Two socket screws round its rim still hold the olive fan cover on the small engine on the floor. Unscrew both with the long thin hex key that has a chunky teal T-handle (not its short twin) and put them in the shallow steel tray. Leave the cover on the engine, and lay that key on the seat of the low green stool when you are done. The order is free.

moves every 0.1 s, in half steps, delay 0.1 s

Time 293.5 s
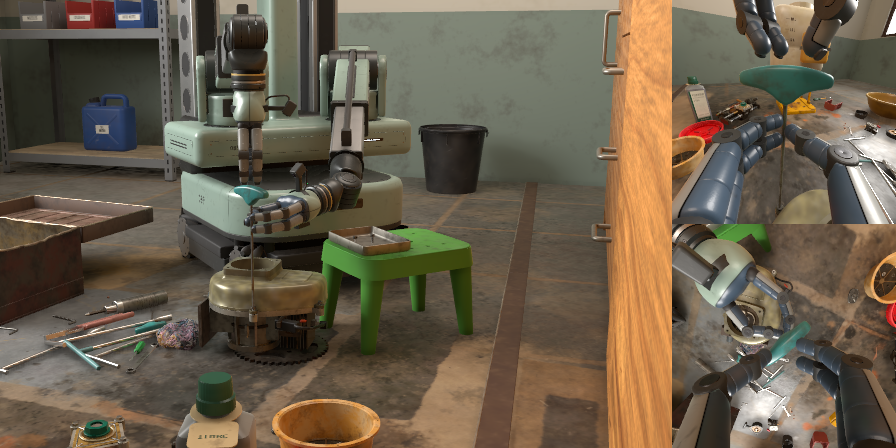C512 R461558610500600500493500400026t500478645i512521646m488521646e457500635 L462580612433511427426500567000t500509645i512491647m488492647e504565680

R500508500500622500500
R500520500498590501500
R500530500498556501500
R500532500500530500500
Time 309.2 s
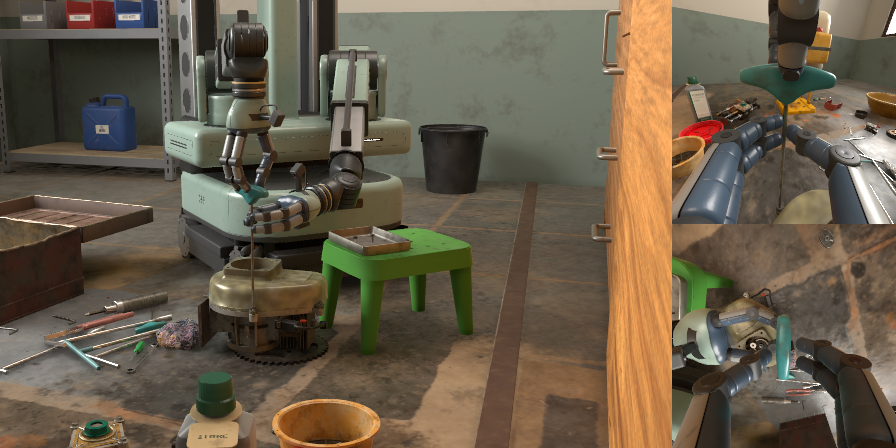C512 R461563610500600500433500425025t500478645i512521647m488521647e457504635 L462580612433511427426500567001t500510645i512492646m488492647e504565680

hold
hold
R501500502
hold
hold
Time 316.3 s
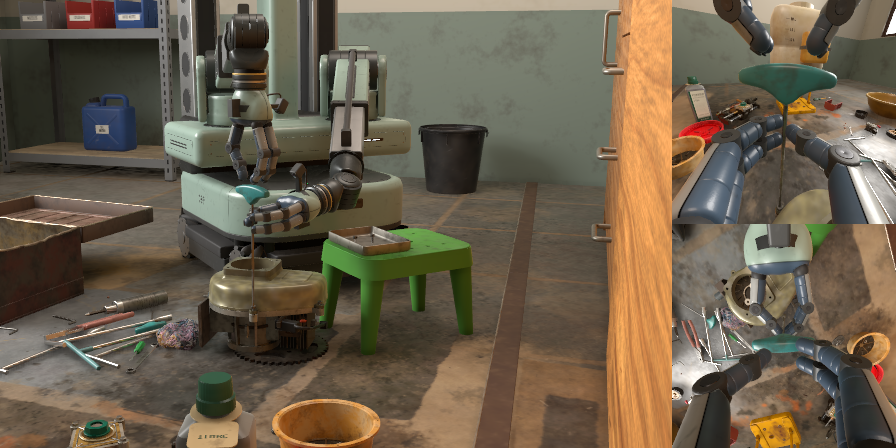C512 R461558610500600500557500418026t500478645i512521647m488521647e457500635 L462580612433511427426500567001t500510645i512492646m488492647e504565680

R498498501500644500500
R498498501500644500500
R500498500500646500500
R500502500500640500500
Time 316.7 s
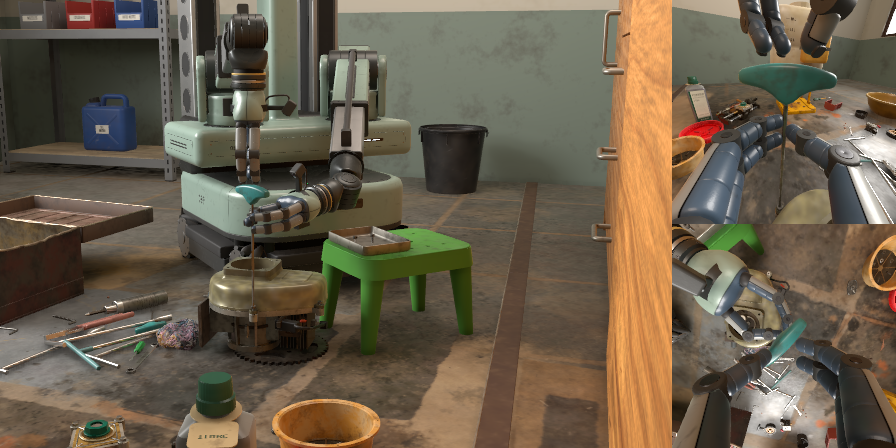C512 R461558610500600500490500401026t500478645i512521647m488521647e457500635 L462580612433511427426500567001t500510645i512492646m488492647e504565680

R500514500500612500500
R500526500500576500500
R500532500500544500500
R501532502
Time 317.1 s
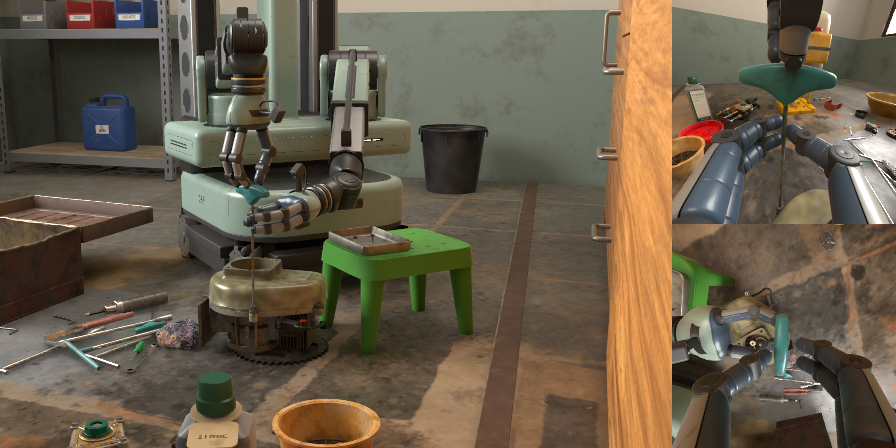C512 R461561610500600500433500425026t500478645i512521647m488521647e457503635 L462580612433511427426500567001t500510645i512492646m488492647e504565680

R501520502498510501500
hold
hold
R500500500500500500500
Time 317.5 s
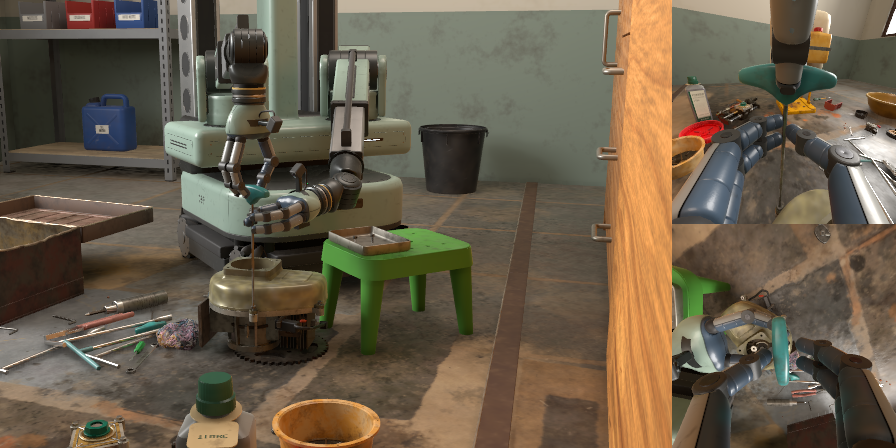C512 R461564611500600500430500428026t500478645i512521647m488521647e457505635 L462580612433511427426500567001t500510645i512492646m488492647e504565680

Lt500495498i500503499
hold
Rt500505500i500495500m500494500 Lt500497499i500501500m500503499
Lt500501500i500501500m500501500
Rt500505500i500495500m500494500 Lt500502500i500498500m500498500
Rt500505500i500495500m500494500 Lt500502500m500498500
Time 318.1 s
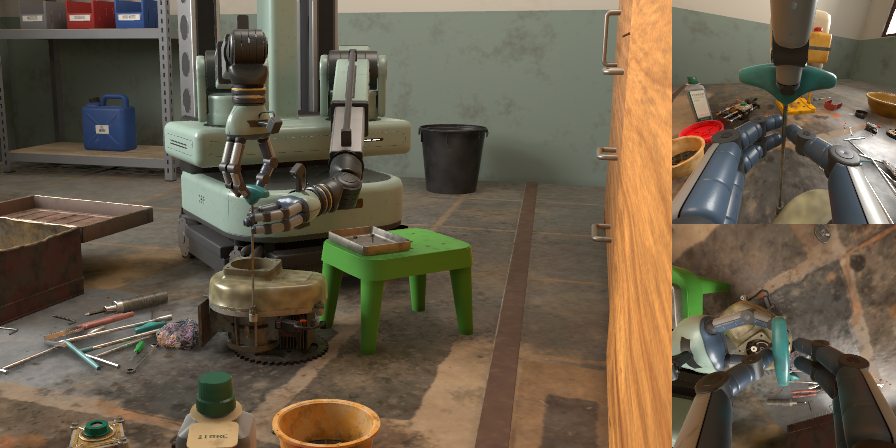C512 R461564610500600500430500428018t500482645i512517647m488516647e457506635 L462580612433511427426500567002t500511645i512491647m488491647e504565680

Rt500499500i500495500m500494500
Rt500499500i500495500m500499500
Rt500506498i500497498m500496498 Li500499500m500498500
Rt500516494i500493496m500492496
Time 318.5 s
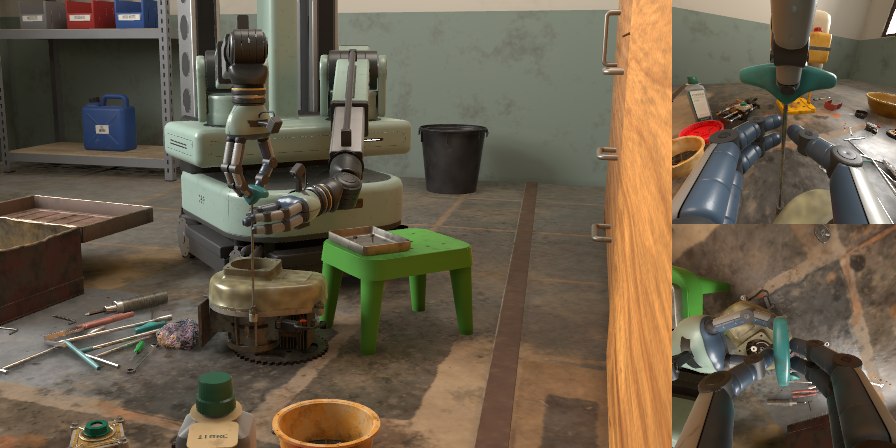C512 R461564610500600500430500428014t500481646i512513647m488513647e457506635 L462580612433511427426500567005t500512645i512490646m488490647e504565680

Rt500522490i500488494m500486493 Li500499500
Rt500522490i500485494m500484493
R500498500500492500500 Lm500500499
R502498499500476500500t500520491
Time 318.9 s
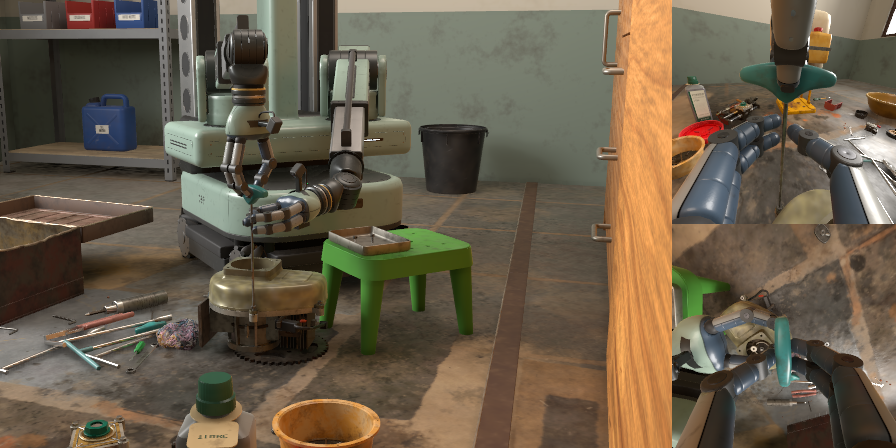C512 R461564610500600500430500428010t500485645i512513646m488513646e457506635 L462580612433511427426500567007t500512645i512489646m488488647e504565680

R502498499500446500500 L500496500
R502498499500410500500i500484493
R502496499500380500500
R502496499500364500500
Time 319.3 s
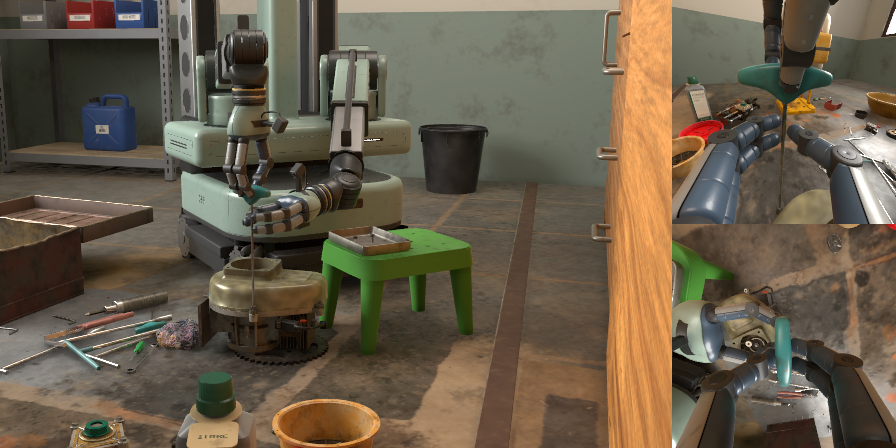C512 R461565610500600500450500413010t500485645i512513646m488513646e457506635 L462580612433511427426500567006t500512645i512489646m488488646e504565680

R502496499500356500500
R503498501500354500500
R503498501500354500500
R503498501500354500500
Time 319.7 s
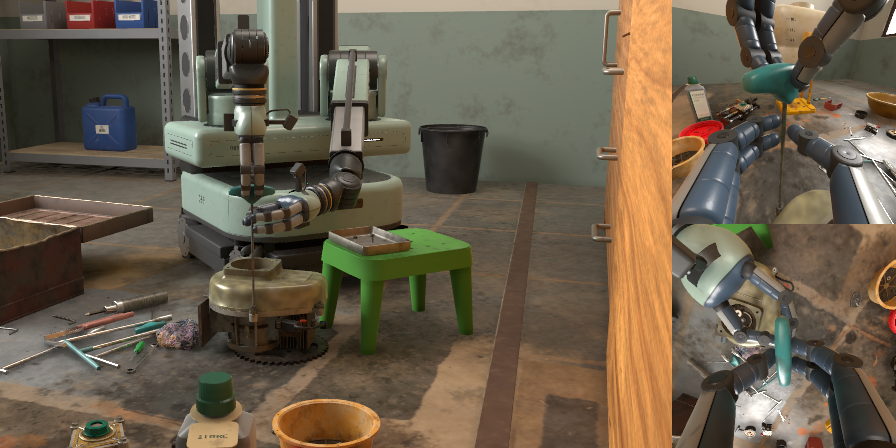C512 R461564610500600500526500404010t500485645i512513646m488513646e457505635 L462580612433511427426500567006t500512645i512489646m488488646e504565680

R501498502500354500500
R501498502500354500500
R501498502500354500500
R501496502500354500500
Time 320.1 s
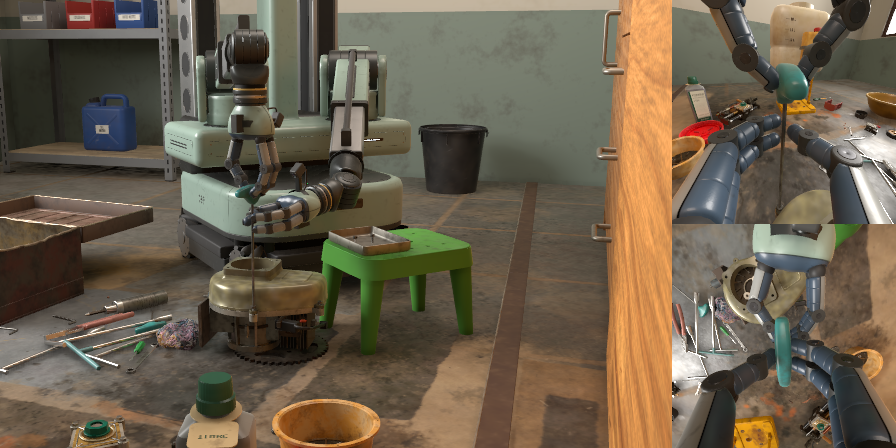C512 R461564610500600500593500463010t500485645i512513646m488513646e457506635 L462580612433511427426500567006t500512645i512489646m488488646e504565680

R501496502500354500500
R499496503500354500500
R499498503500370500500
R499498503500398500500
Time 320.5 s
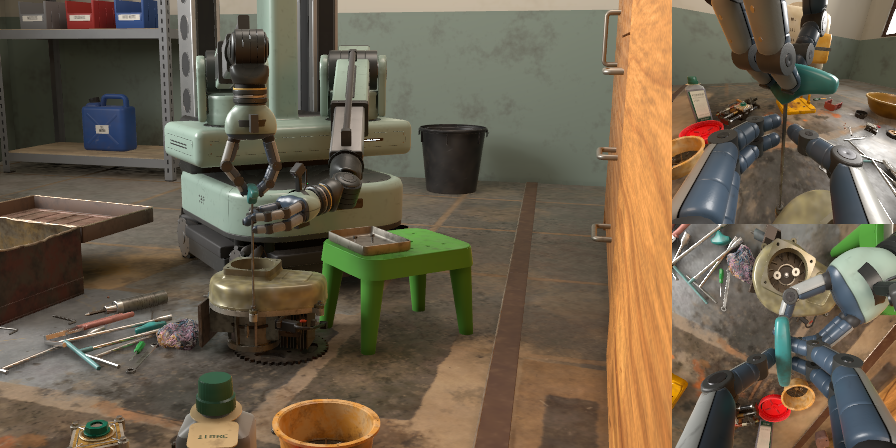C512 R461564611500600500590500543010t500485645i512513646m488513646e457505635 L462580612433511427426500567006t500512645i512489646m488488646e504565680

R501498502500434500500
hold
hold
hold
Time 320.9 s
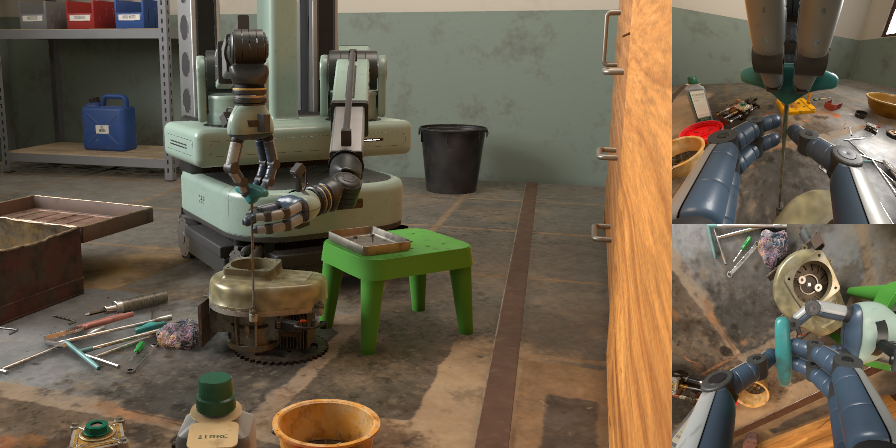C512 R461564611500600500568500573010t500485645i512513646m488513646e457505636 L462580612433511427426500567007t500512645i512489646m488488646e504565680

hold
hold
R499498498
R499498496
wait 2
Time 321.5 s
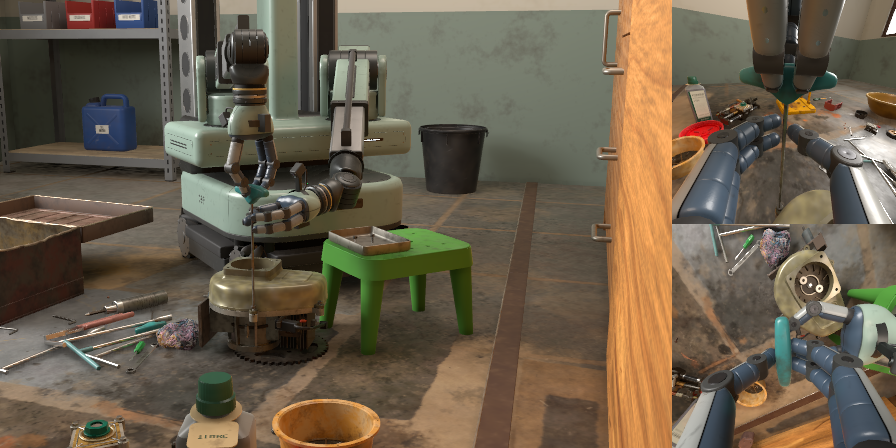C512 R461564611500600500568500574010t500485645i512513646m488513646e457506635 L462580612433511427426500567007t500512645i512489646m488488646e504565680

hold
hold
Lt500495500i500505500m500504500
R502496499
Lt500495500i500505500m500504500
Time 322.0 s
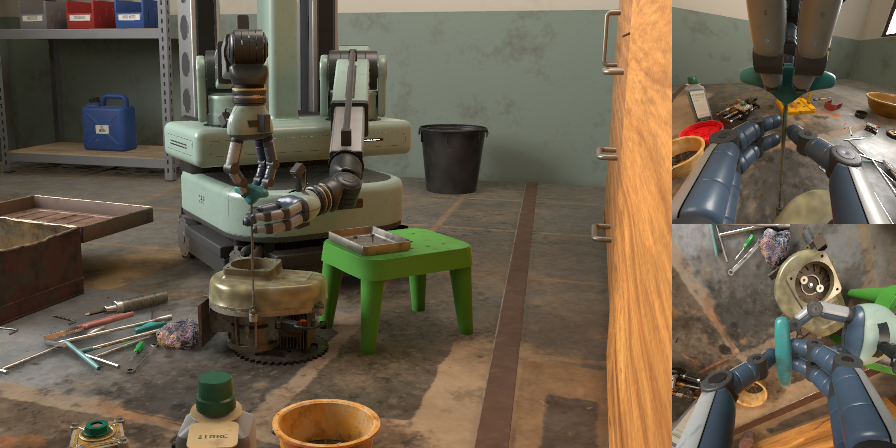C512 R461564610500600500568500573010t500485645i512513646m488513646e457506635 L462580612433511427426500567002t500510646i512491647m488490646e504565680

Lt500501500i500500499
R500498500 Lt500496498i500504498m500502499
Lt500493496i500505497m500503498
Lt500493497i500505498
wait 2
R500496500t500510496i500492497m500492497 Lm500504499
R500494500500502500500t500499500i500499500m500499500 Lt500495498
R500488500500504500500t500498500i500502500m500502500
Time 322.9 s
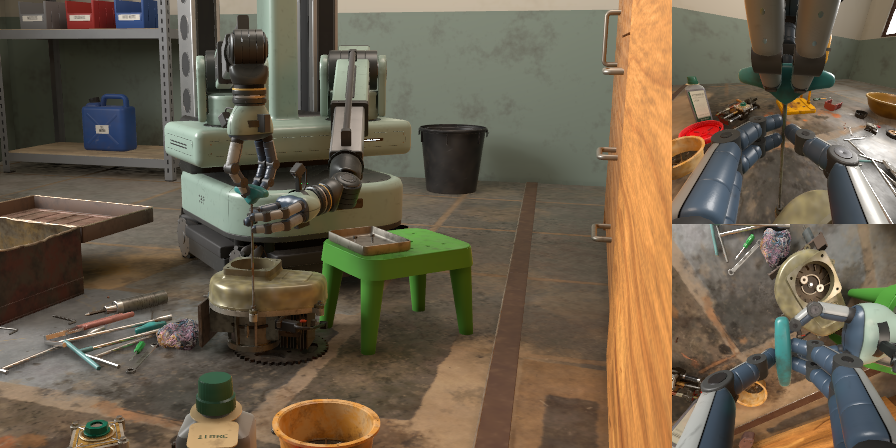C512 R461564610500600500568500573011t500485645i512513646m488513647e457505635 L462580612433511427426500567001t500509645i512491647m488491646e504565680

R500480500500508500500t500496500i500504500m500504500
R500470500500520500500t500495500i500507500m500507500
R500464500500538500500t500495500m500507500
R501468502500572500500t500497500m500504500
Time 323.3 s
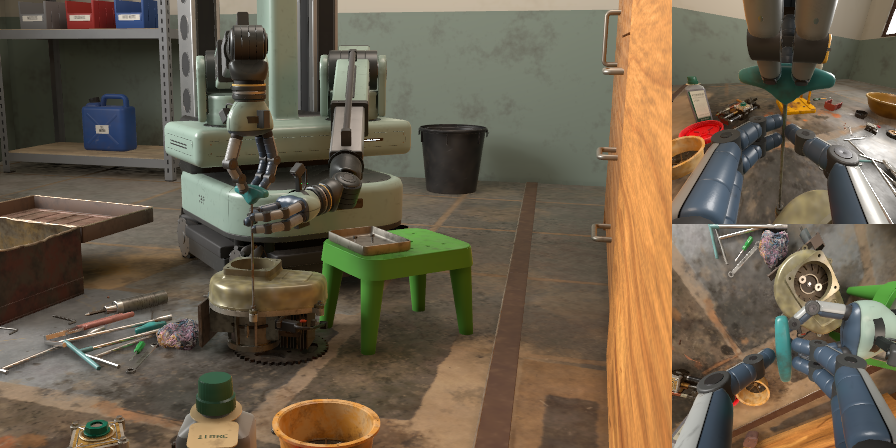C512 R461562610500600500571500570019t500481645i512517647m488517647e457504635 L462580612433511427426500567001t500509645i512491647m488491646e504565680

R501476502501606502500i500501500
R500488500501630502500
R500494500500638500500
R500496500500642500500
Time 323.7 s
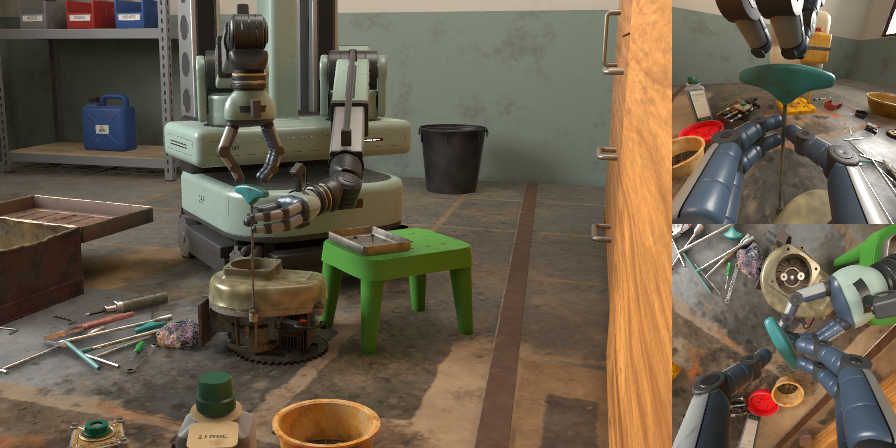C512 R461558610500600500596500527026t500478645i512521647m488521647e457500635 L462580612433511427426500567001t500509645i512491647m488491646e504565680

R500496500500644500500
R500498500500644500500
R498498501500644500500
R499498503500644500500
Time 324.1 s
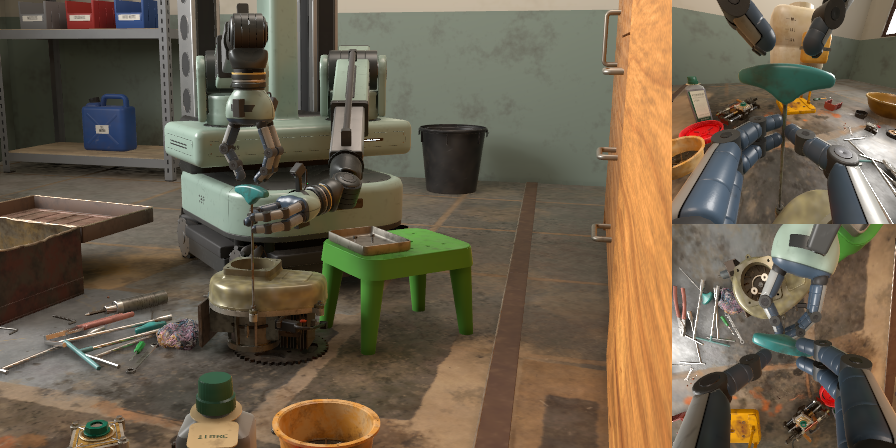C512 R461558610500600500580500441026t500478645i512521647m488521647e457500635 L462580612433511427426500567001t500509645i512491647m488491646e504565680

R499498503500644500500
R501498502500642500500
R500498500500642500500
R500498500500644500500
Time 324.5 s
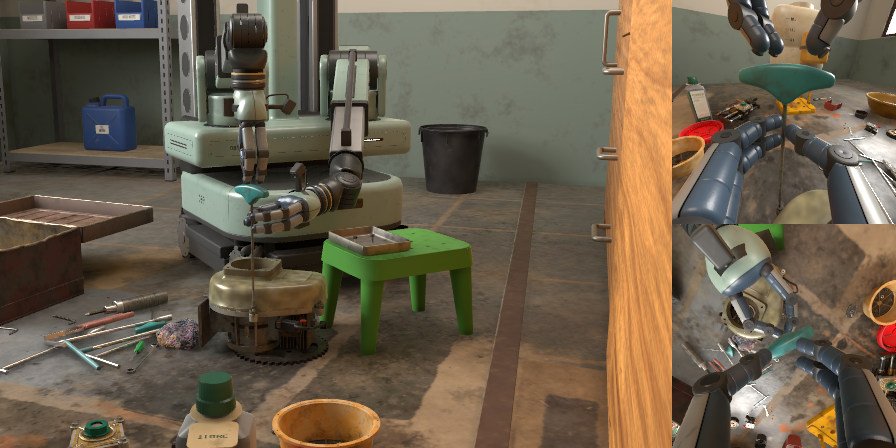C512 R461558611500600500512500401026t500478645i512521647m488521647e457500635 L462580612433511427426500567001t500509645i512491647m488491646e504565680

R500502500500638500500
R500514500500610500500
R500526500500576500500
R500532500500544500500
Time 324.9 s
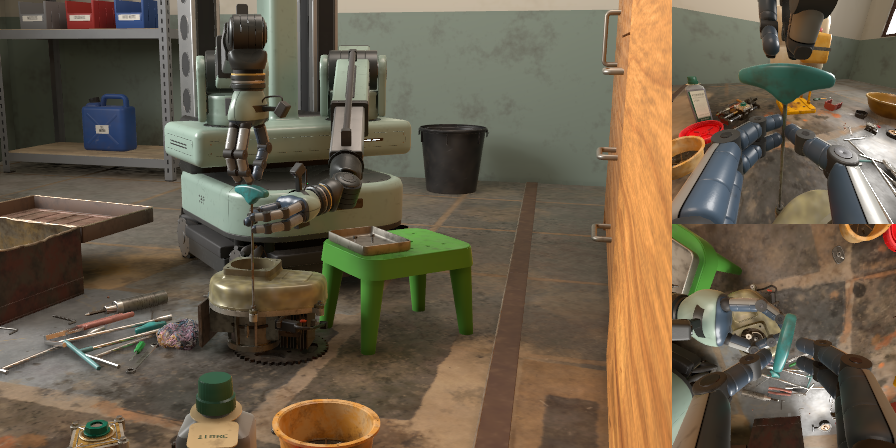C512 R461559610500600500444500417026t500478645i512521647m488521647e456502635 L462580612433511427426500567001t500509645i512491647m488491646e504565680

R501532502500522500500
R501522502
hold
hold
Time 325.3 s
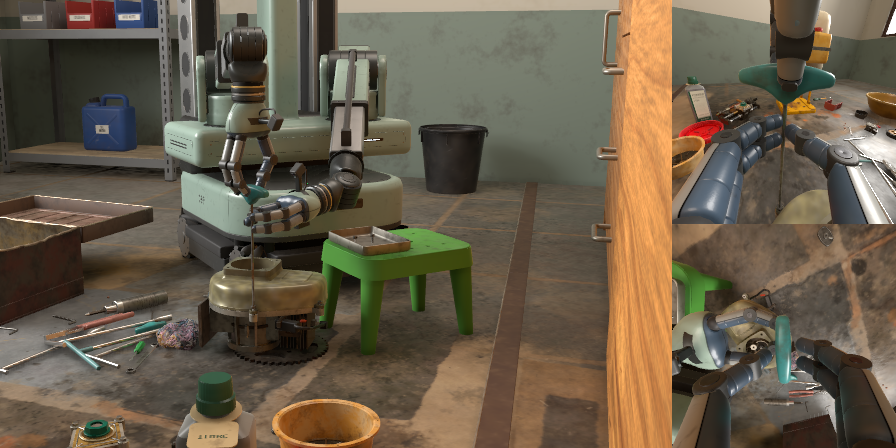C512 R461564611500600500433500426026t500478645i512521647m488521647e456505635 L462580612433511427426500567001t500509645i512491647m488491646e504565680

hold
hold
Rt500505500i500495500m500494500 Lt500497499i500503499m500502499
Lt500501500i500501500m500501500
Rt500505500i500495500m500494500 Lt500502500i500498500m500498500
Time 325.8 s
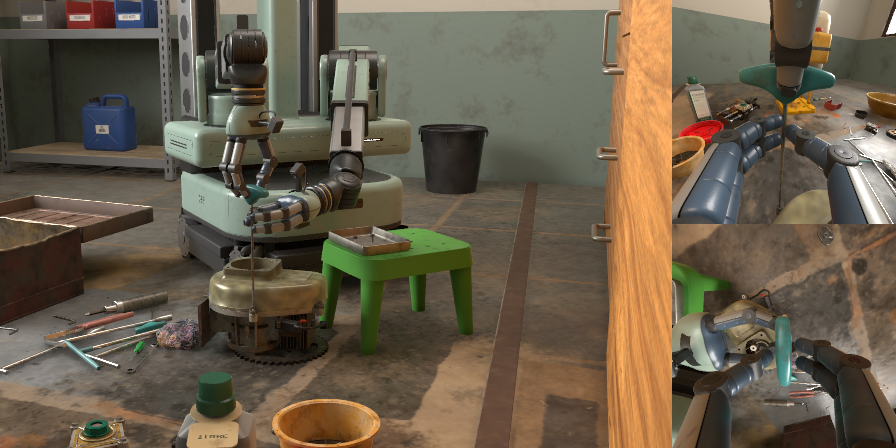C512 R461564611500600500433500426021t500480645i512519647m488519647e456505635 L462580612433511427426500567001t500509646i512491647m488491646e504565680

Rt500505500i500495500m500494500 Lt500502500i500497500m500497500
Rt500505500i500495500m500494500 Li500498500
Rt500499500i500498500m500499500 Lm500499500
Rt500508497i500494498m500494497 Lt500501500
Rt500516493i500489495m500488494
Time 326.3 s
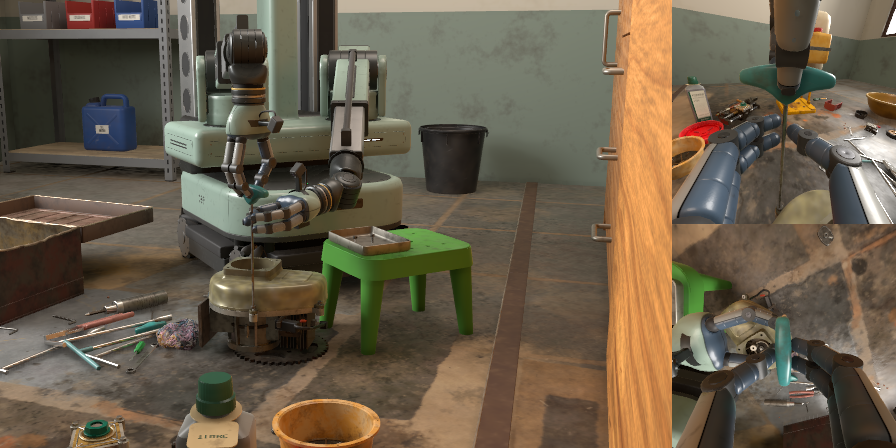C512 R461564611500600500433500426012t500484646i512514647m488513647e456505635 L462580612433511427426500567006t500512646i512489647m488489646e504565680

Rt500522489i500484492m500483492
Ri500485493m500484493
R500496500500492500500t500521490i500484493m500484493
R500496500500478500500
R500496500500448500500 L500500500
R500498500500412500500
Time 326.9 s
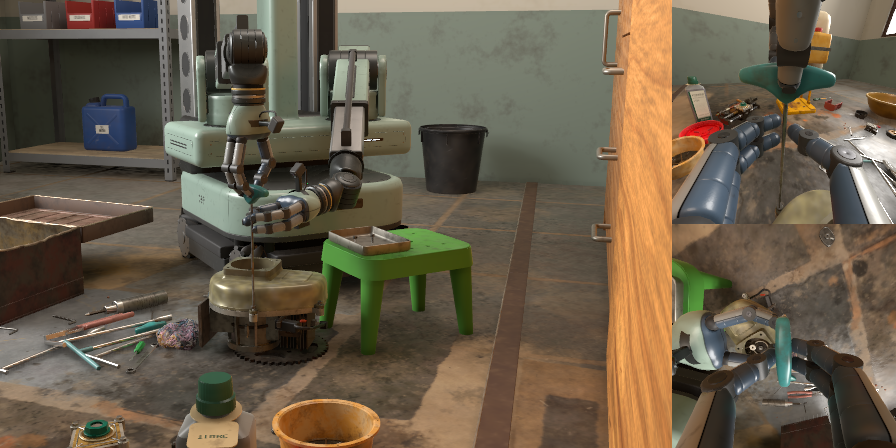C512 R461564611500600500438500421010t500485645i512513646m488513646e456505635 L462580612433511427426500567007t500512646i512489647m488489646e504565680

R500498500500382500500
R501498502500364500500
R501498502500358500500
R501498502500356500500
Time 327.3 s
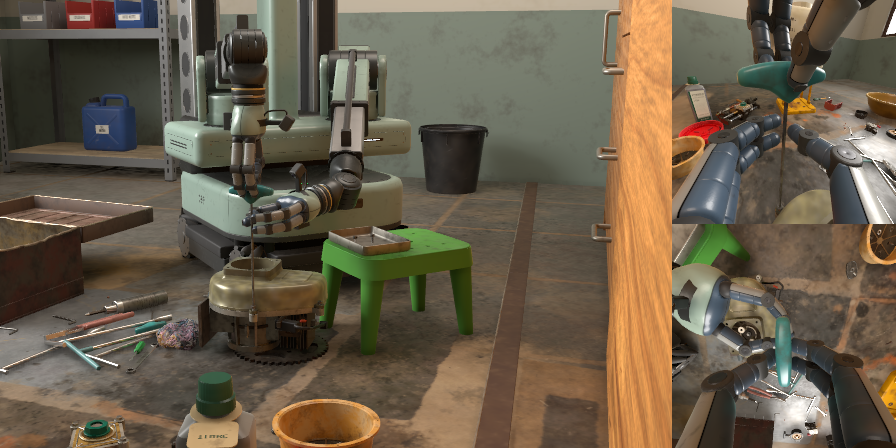C512 R461564611500600500498500400010t500485645i512513646m488513646e456505635 L462580612433511427426500567007t500512646i512489647m488489646e504565680

R500498500500356500500
R500498500500354500500
R500498500500354500500
R500496500500354500500
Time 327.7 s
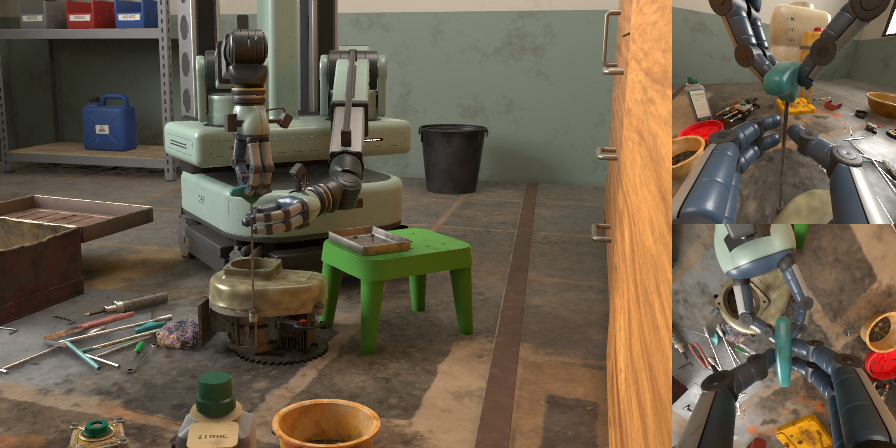C512 R461564611500600500564500423010t500485645i512513646m488513646e456505635 L462580612433511427426500567007t500512646i512489647m488489646e504565680

R500496500500356500500
R502496499500356500500
R502498499500356500500
R502498499500354500500
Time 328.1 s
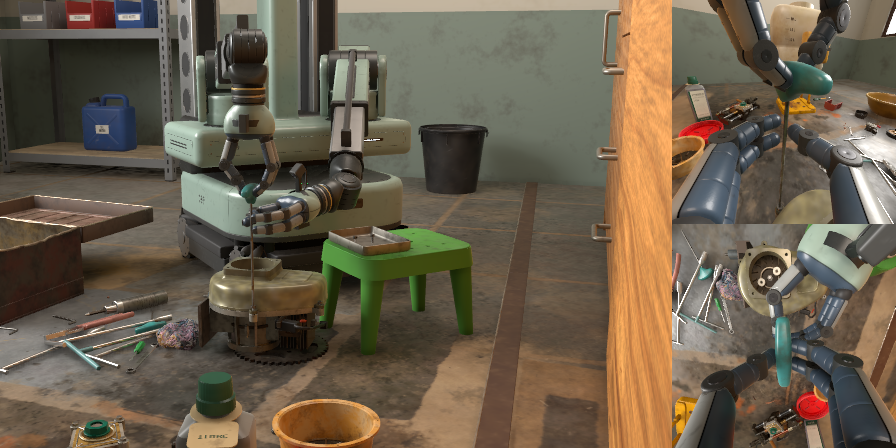C512 R461564611500600500600500494010t500485645i512513646m488513646e456505635 L462580612433511427426500567007t500513646i512489647m488489646e504565680

R502498499500370500500
R500498500500400500500
R500498500500436500500
hold
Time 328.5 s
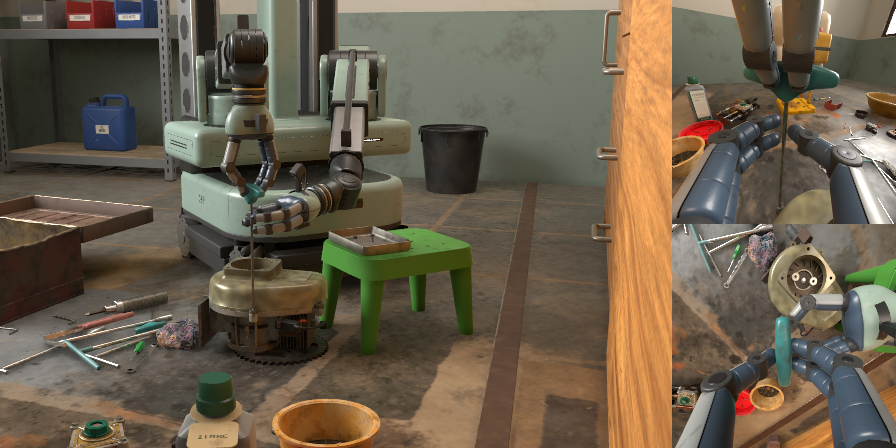C512 R461564610500600500577500563010t500485645i512513646m488513646e457505635 L462580612433511427426500567007t500513646i512489647m488489646e504565680

hold
hold
hold
hold
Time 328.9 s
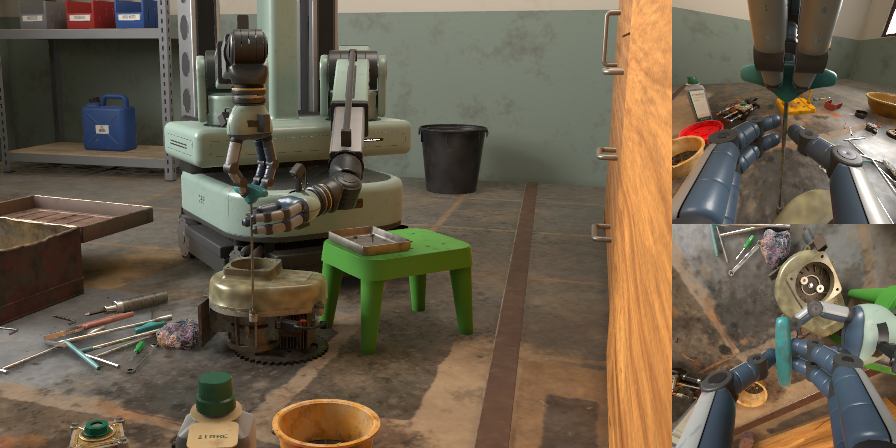C512 R461564610500600500568500574010t500485645i512513646m488513646e457505635 L462580612433511427426500567007t500513646i512489647m488489646e504565680

Lt500494500i500505500m500504500
hold
Lt500494500i500506500m500505500
Lt500498499i500502499m500501500
Lt500495497i500504498m500502499
Lt500492496i500505497m500504498
hold
Lt500493497
hold
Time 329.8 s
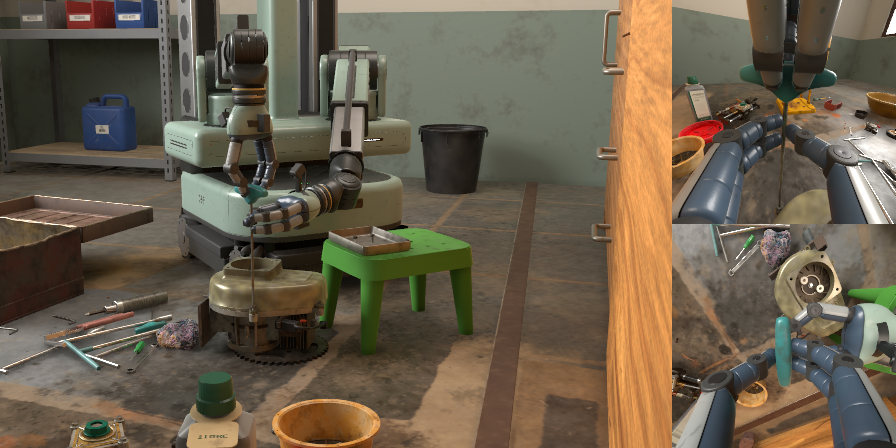C512 R461564610500600500568500573011t500485645i512514646m488513646e457505635 L462580612433511427426500567000t500509646i512492647m488492647e504565680

hold
R501496502t500511496i500492497m500492497
R501494502500502500500t500499500i500499500m500499500
R500486500500504500500t500498500i500502500m500502500
R500480500500508500500t500496500i500504500m500504500
R500470500498520501500t500495500i500506500m500507500
R500464500500538500500
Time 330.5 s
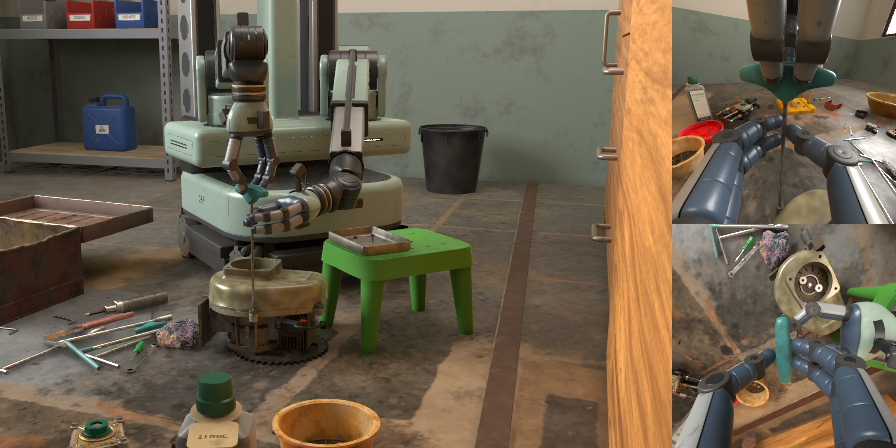C512 R461562610500600500571500570019t500481645i512517647m488517647e457503635 L462581612433511427426500567000t500509646i512492647m488491647e504565680

R500468500500572500500t500498500
R500478500500606500500m500501500
R500488500500630500500
R501494502500640500500
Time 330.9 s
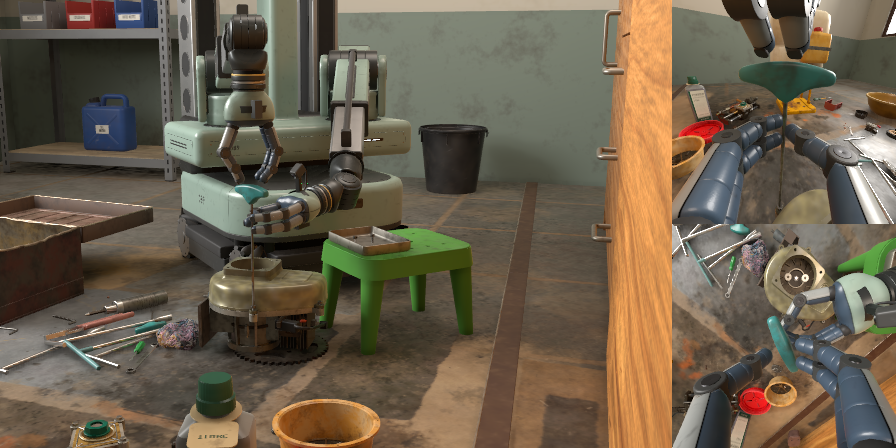C512 R461558610500600500593500536025t500479645i512520647m488521647e457500635 L462581612433511427426500567000t500509646i512492647m488491647e504565680

R501496502500644500500
R501496502500644500500
R500496500500644500500
R500498500500644500500
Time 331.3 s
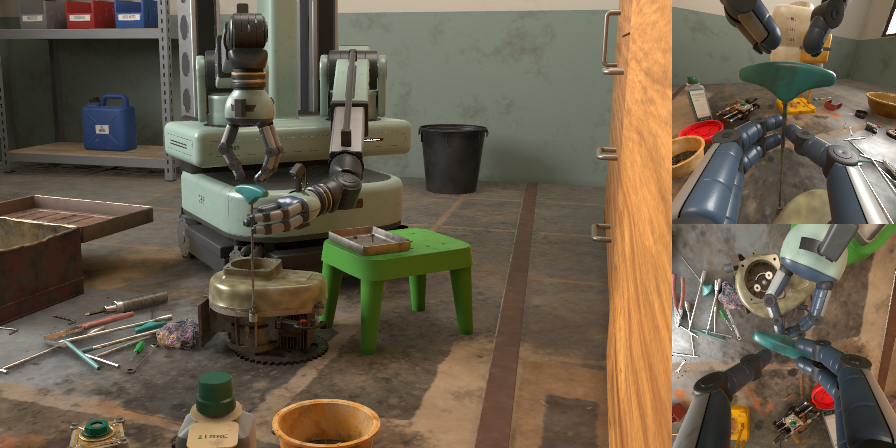C512 R461558611500600500586500449025t500479645i512520647m488521647e457500635 L462581612433511427426500567000t500509646i512492647m488491647e504565680

R500498500500644500500
R500498500500644500500
R500498500500644500500
R500498500500644500500
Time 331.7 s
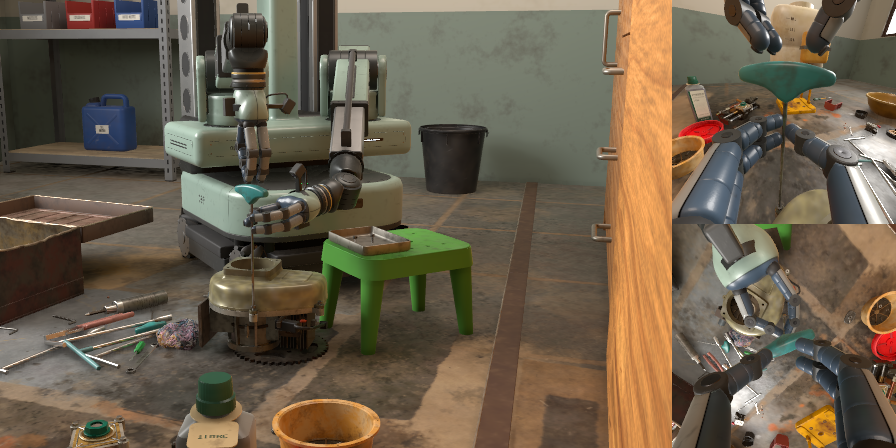C512 R461558611500600500531500405025t500479645i512520647m488521647e457500635 L462580612433511427426500567000t500509646i512492647m488491647e504565680

R500500500500644500500
R501502502500640500500
R501514502500612500500
R501524502500576500500
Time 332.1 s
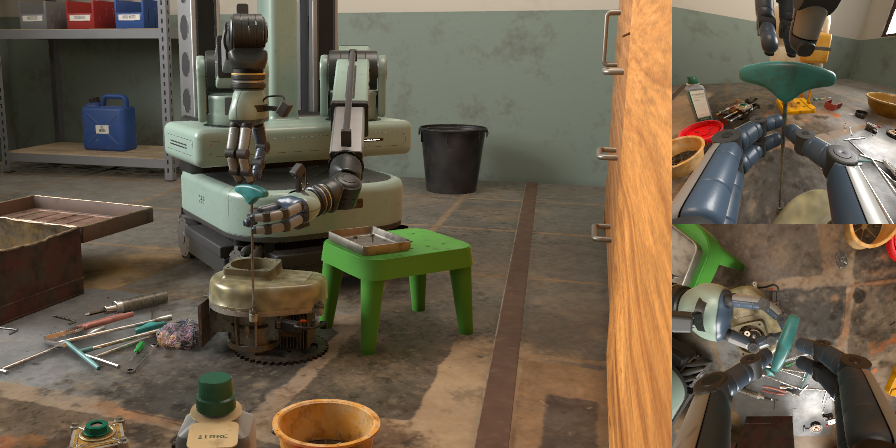C512 R461558611500600500453500411025t500479645i512520647m488521647e457500635 L462580612433511427426500567000t500509646i512492647m488491647e504565680

R500532500500544500500
R500532500500522500500
R500522500
hold
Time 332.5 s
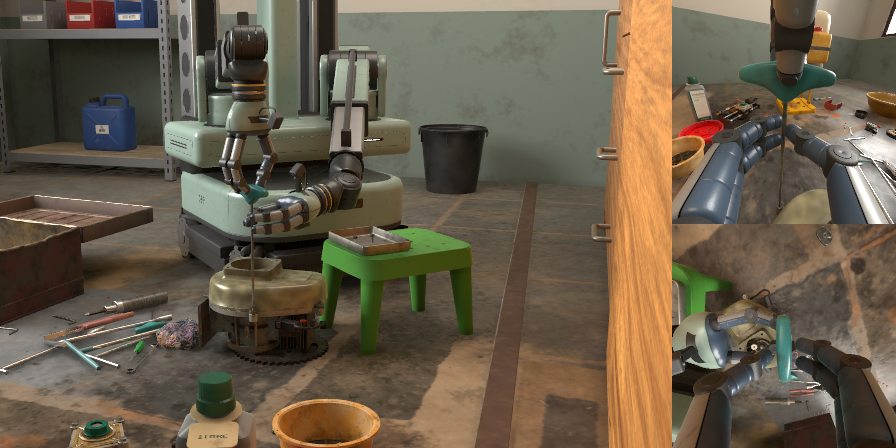C512 R461564611500600500432500427025t500479645i512520647m488521647e457505635 L462581612433511427426500567000t500509646i512492647m488491647e504565680

hold
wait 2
Rt500505500i500495500m500494500 Lt500497499i500503499m500502499
Lt500499500i500501500m500501500
Rt500505500i500495500m500494500 Lt500502500i500498500m500498500
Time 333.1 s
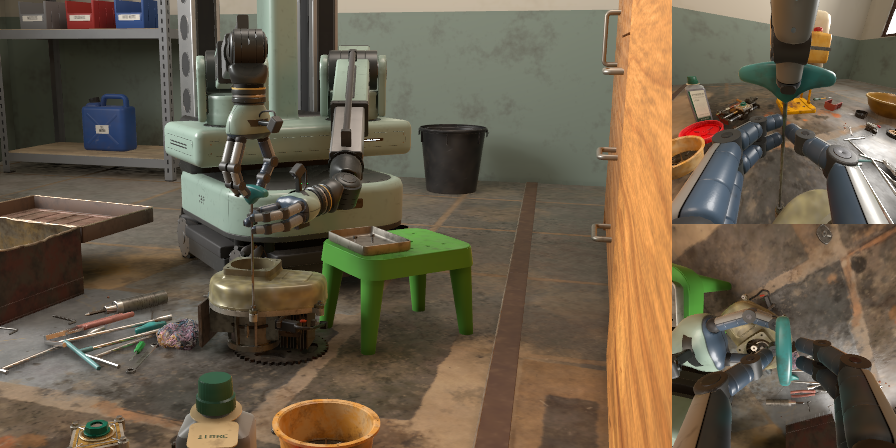C512 R461564611500600500431500427023t500480645i512520647m488519647e457505635 L462580612433511427426500567001t500509646i512491647m488491647e504565680

Rt500505500i500495500m500494500 Lt500503500i500497500m500497500
Rt500505500i500494500m500494500
Rt500501499i500499499m500498499
Rt500509496i500494497m500493497
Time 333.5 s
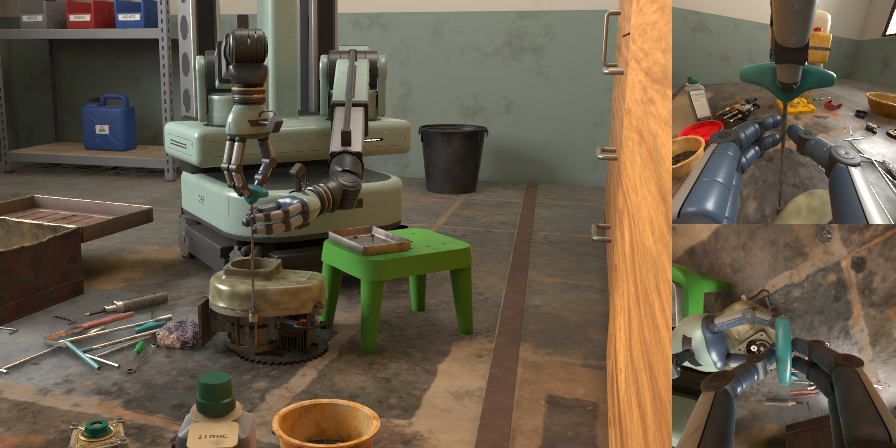C512 R461564611500600500431500427013t500484646i512514647m488514648e457505635 L462580612433511427426500567007t500512646i512489647m488489647e504565680

Rt500517492i500488495m500487494
Rt500522489i500484493m500483492 Lt500500499
Rt500520490
R500498500500492500500t500520490i500484493
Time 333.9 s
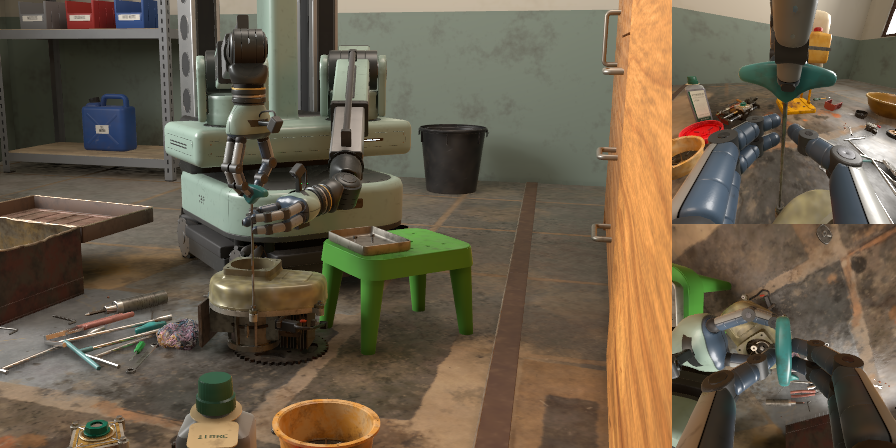C512 R461564611500600500431500427010t500486645i512514646m488513647e457505635 L462580612433511427426500567007t500512645i512488647m488488647e504565680

R500498500500478500500
R500498500500448500500 L501496502
R500498500500410500500
R498498501500380500500
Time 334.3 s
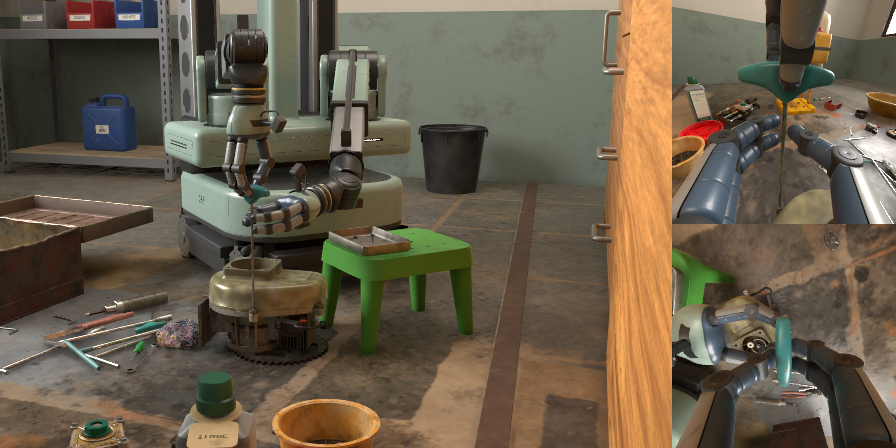C512 R461564611500600500451500413010t500486645i512514646m488513647e457505635 L462580612433511427426500567007t500512645i512488647m488488647e504565680

R498498501500364500500
R498496501500358500500
R500496500500354500500
R500496500500354500500
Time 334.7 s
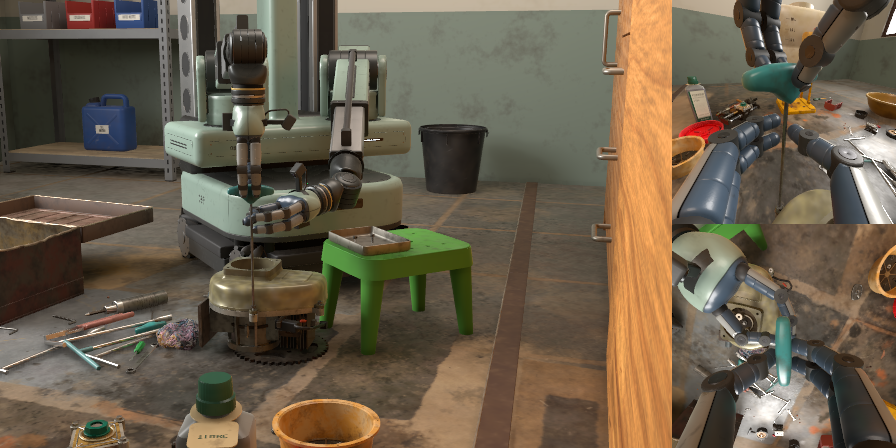C512 R460564611500600500517500401010t500486645i512514646m488513647e456505635 L462580612433511427426500567007t500512645i512488647m488488647e504565680

R502498499500354500500
R502498499500354500500
R502498499500354500500
R502498499500354500500
